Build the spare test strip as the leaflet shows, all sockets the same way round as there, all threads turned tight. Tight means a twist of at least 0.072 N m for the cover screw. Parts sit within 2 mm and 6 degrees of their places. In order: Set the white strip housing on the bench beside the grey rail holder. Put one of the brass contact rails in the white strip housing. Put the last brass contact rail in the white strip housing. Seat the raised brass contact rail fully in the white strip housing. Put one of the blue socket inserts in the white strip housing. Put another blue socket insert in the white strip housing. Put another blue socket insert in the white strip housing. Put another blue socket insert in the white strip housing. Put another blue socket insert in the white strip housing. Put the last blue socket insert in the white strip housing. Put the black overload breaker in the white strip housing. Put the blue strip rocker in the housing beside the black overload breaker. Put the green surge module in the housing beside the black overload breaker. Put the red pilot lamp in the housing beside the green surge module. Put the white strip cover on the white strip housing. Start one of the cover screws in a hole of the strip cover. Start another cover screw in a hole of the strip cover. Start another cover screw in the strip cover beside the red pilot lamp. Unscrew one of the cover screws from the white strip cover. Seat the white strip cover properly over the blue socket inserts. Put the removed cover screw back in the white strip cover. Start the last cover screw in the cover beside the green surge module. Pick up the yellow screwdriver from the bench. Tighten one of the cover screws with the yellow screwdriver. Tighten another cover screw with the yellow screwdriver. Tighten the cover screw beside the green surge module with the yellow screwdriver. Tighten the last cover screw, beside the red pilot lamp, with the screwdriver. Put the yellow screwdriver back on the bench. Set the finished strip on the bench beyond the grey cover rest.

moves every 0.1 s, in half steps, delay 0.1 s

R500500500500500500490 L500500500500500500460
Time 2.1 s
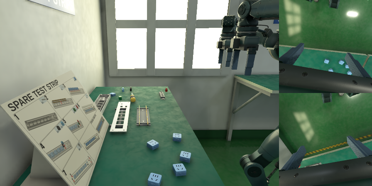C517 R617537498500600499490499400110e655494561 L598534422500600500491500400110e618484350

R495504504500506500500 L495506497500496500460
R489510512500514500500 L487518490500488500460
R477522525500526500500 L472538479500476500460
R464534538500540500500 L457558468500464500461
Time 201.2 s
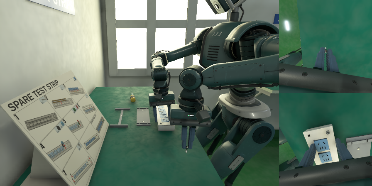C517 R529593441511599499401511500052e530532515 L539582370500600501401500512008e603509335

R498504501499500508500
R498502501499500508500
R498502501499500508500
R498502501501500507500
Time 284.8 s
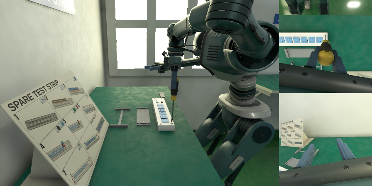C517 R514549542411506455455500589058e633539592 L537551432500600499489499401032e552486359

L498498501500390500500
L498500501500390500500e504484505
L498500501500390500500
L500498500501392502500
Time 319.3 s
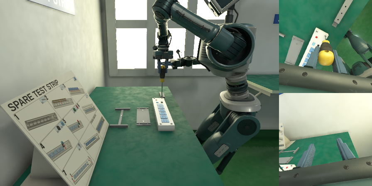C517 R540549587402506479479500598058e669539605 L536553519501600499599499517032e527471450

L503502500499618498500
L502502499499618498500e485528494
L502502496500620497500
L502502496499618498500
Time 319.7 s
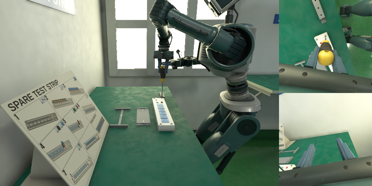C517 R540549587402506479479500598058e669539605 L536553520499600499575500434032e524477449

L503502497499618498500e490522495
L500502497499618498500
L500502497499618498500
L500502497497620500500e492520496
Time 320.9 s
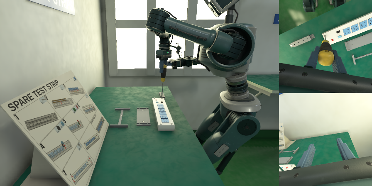C517 R540549587402506479479500598058e669540605 L537552519499600500451499413032e521484446

L500500503501392502500
L498500501501390502500e511474504
L498500501500390500500
L500498503500390500500
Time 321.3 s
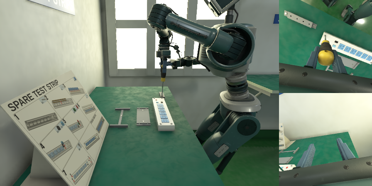C517 R540549587402506479479500598058e669539605 L536552519499600499530499404032e523480448

L500500503500392500500e512474505
L500500500500392500500
L499498498501392502500
L497498500501390502500
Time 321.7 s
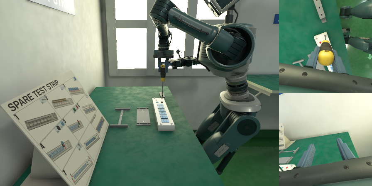C517 R540549587402506479479500598058e669539605 L536552520501600498590499456032e525475449

L497500500500392500500e518470506
L497500500500390500500
L500500500500390500500
L502500499500392500500
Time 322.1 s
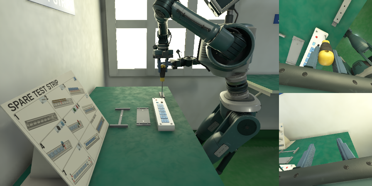C517 R540549587402506479479500598058e669539605 L536552519501600499593499536032e529468450

L499498498500392500500e527464511
L499498498500392500500
L499500498500390500500
L502500499500392500500
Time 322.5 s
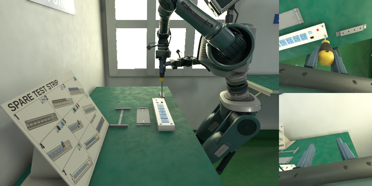C517 R540549587402506479479500598058e669539605 L536552519501600501538499593032e534461452

L502498499500392500500
L502500499498396501500
L502506499498414501500
L500512500500438500500
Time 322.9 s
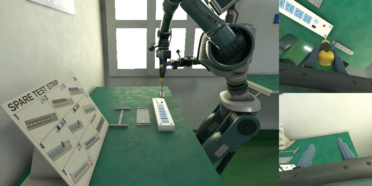C517 R540549587402506479479500598058e669540605 L536552519500600501459499591032e542454456

L500508500500466500500
L500502500
hold
hold
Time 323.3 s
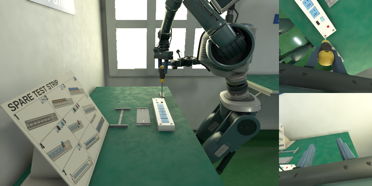C517 R540549587402506479479500598058e669539605 L536553519500600501435499576032e545452459

L500502500500550500500
L498502501500600500500
L498502501502618499500
L498502501500618497500
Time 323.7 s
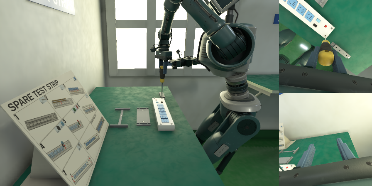C517 R541549587402506479479500598058e669540605 L536553519500600501465499594032e541455456

L500502503502620499500e463538481
L501502502502620499500
L501502502502620499500
L501502502500620497500
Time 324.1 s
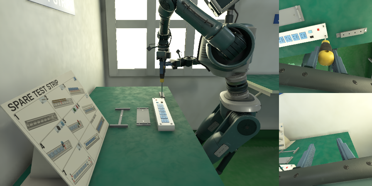C517 R541549587402506479479500598058e669539605 L536553519501600500550500587032e533463452

L501502502500618497500e475536489
L501502502500620497500
L503502500499620498500
L502502499500618497500e481530493
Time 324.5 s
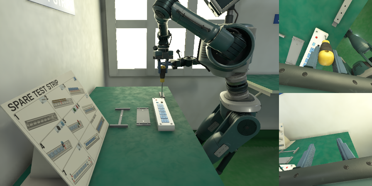C517 R540549587402506479479500598058e669539606 L536553520500600499599500515032e528471450

L502502499500618497500
L503502497499618498500
L503502497499620498500
L500502497499618498500e489524493
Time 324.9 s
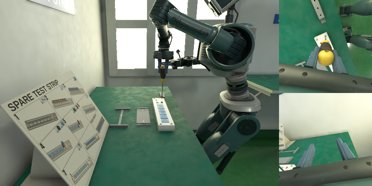C517 R540549587402506479479500598058e669539605 L536553520499600499574500433032e524477449

L500502497499618498500
L500502497499618498500
L500502497499618498500e492522496
L500502497500618500500
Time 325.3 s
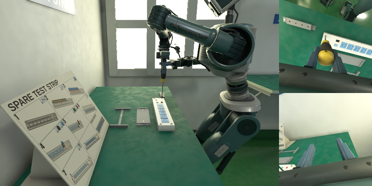C517 R541549587402506479479500598058e669539605 L537553519499600500495500400032e521483447

L500502497498620501500
L500500497498608501500
L499496498497550500500
L499490498499486498500e504486502
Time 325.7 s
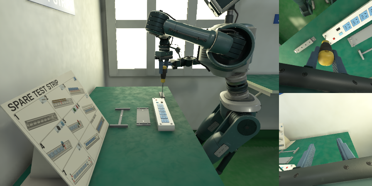C517 R540549587402506479479500598058e669539605 L537553519499600501421499438032e520488446

L500490500500436500500
L501494502498406501500
L503498503500392500500
L500500503500392500500
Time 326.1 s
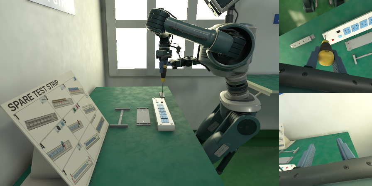C517 R540549587402506479479500598058e669539605 L537552519499600499449499414032e521485447

L500500503501390502500e511474507
L500500503501390502500
L501498502500392500500
L500500500500392500500e512476505
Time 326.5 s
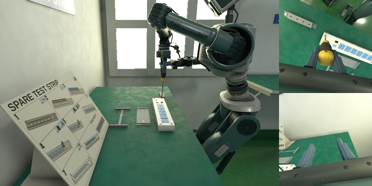C517 R540549587402506479479500598058e669540605 L537552519499600499528499404032e523480448

L498500501500390500500
L498498501500392500500
L497498500500392500500e515470503
L497500500501392502500
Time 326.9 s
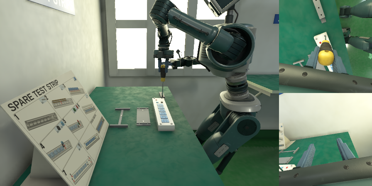C517 R540549587402506479479500598058e669539606 L536552519501600498589499455032e525475449

L498500501501392502500
L500500500500390500500
L499498498500390500500
L499498498500390500500e526464509
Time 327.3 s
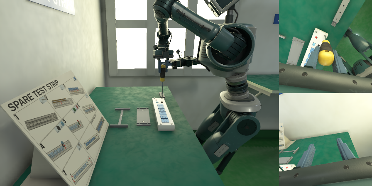C517 R540549587402506479479500598058e669539605 L536552519501600500594499533032e529469450

L499500498500392500500
L500500500500392500500
L500500500500392500500
L500500497500392500500
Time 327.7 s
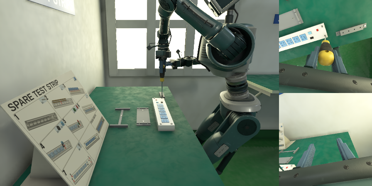C517 R540549587402506479479500598058e669539605 L536552519501600501540499592032e534461452

L500500497500392500500
L502500499500394500500
L500504500500414500500
L500510500500438500500
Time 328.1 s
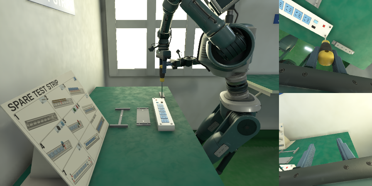C517 R540549587402506479479500598058e669539605 L536552519501600502461499592032e542455456

L500508500500466500500
hold
hold
L498502501500550500500
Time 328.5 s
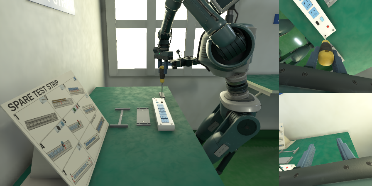C517 R540549587402506479479500598058e669539605 L536553519500600501436499577032e545453458

L498502501500600500500e463526481
L498502501502618499500
L498502501502618499500
L500502503500618500500
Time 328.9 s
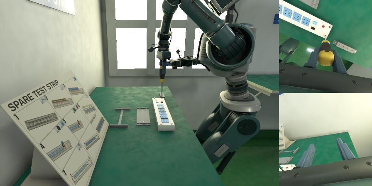C517 R540549587402506479479500598058e669539605 L536553519501600501489499599032e539457455

L501502502502620499500
L501502502502620499500e469538485
L501502502500620497500
L501502502500618497500
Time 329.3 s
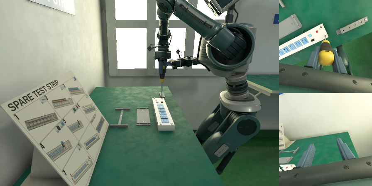C517 R540549587402506479479500598058e669540605 L536553519501600500570500572032e531465452

L503502500500618497500e478534490
L503502500502618499500
L503502500500618500500
L502502499499618498500e484530493
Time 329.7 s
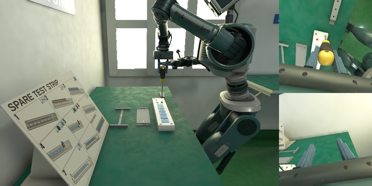C517 R540549587402506479479500598058e669539605 L536553520500600499600500491032e527472450

L500502497500618497500
L502502496499618498500
L503502497499620498500e489524496
L500502497499620498500
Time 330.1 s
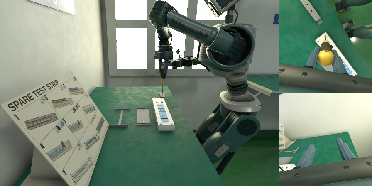C517 R540549587402506479479500598058e669539606 L536553519499600499557500418032e523479448

L500502497499620498500
L500502497499618498500e490522495
L500502497500618500500
L500502497498618501500
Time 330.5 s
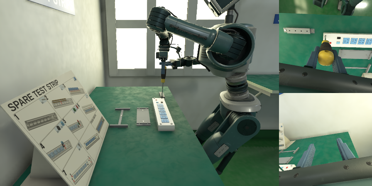C517 R540549587402506479479500598058e669539605 L537553519499600500471500404032e521484447

L499502498497608500500
L499496498499552498500
L499490498500486500500e506486500
L500490500498434501500e508474504
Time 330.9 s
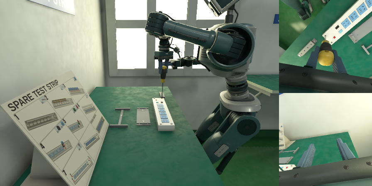C517 R540549587402506479479500598058e669540605 L536553519499600501417500443032e520488446

L503494503498402501500e508478509
L503498503500392500500
L501500502500388500500e510476505
L498500501501388502500
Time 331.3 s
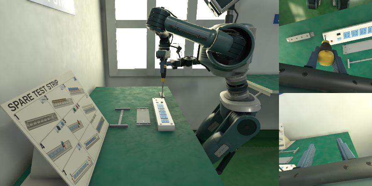C517 R540549587402506479479500598058e669539605 L537552519499600499467499406032e521484447

L498500501501388502500
L500500503502390499500
L500498503500390500500e512474505
L498498501500388500500
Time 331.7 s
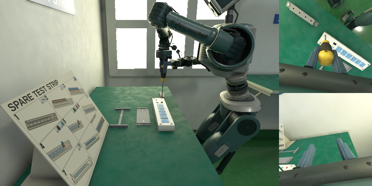C517 R540549587402506479479500598058e669539605 L537552519500600499547499412032e523479448

L498500501500390500500
L497500500500390500500e515470506
L498500501501388502500
L500498500501388502500
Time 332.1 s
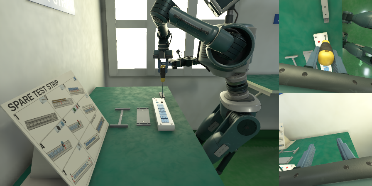C517 R540549587402506479479500598058e669539605 L536552519501600499597499476032e526473449

L500500500500394500500
L499506498500414500500
L499512498500436500500e515482511
L500508500500466500500e509488508
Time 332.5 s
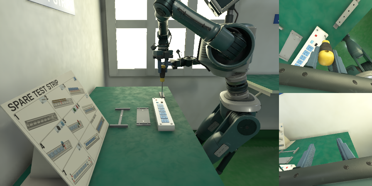C517 R540549587402506479479500598058e669540605 L536553519501600500587499549032e529468450

L501502502500488500500
hold
L500502500
L500502500502510499500
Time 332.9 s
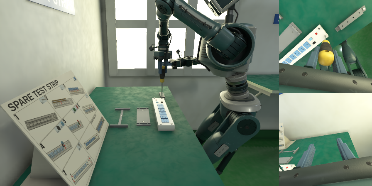C517 R540549587402506479479500598058e669539605 L536553519501600500578500562032e531466452

L500502500502548499500
L501502502500588500500
L501502502499606498500
L503502500499612498500e482530494
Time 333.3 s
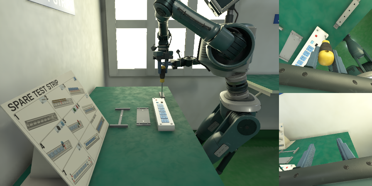C517 R540549587402506479479500598058e669540605 L536553519500600499594500533032e529469451

L502502499500614497500
L502502499500612497500
L502502499499610498500e486526493
L503502497499610498500
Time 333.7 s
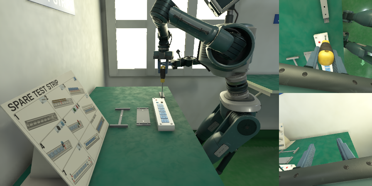C517 R540549587402506479479500598058e669539605 L536554520500600499588499453032e525475449

L503502497499610498500
L500502497499612498500e488524495
L500502497499612498500
L500502497499610498500
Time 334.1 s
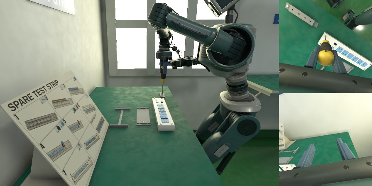C517 R540549587402506479479500598058e669539605 L537554519499600499525499403032e523480448

L500502497499610498500e492520494
L500502497499606498500
L500502497500582500500
L500500500500474500500
